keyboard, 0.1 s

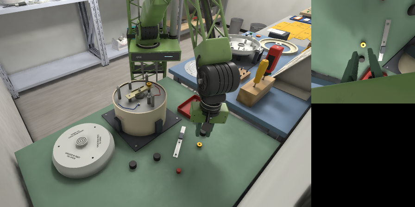R 170 523 429, 0 100 0, -100 0 6, 26. Base. Camera 585, 0 66 75, 100 0 0

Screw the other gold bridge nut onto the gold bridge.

> f11 x1
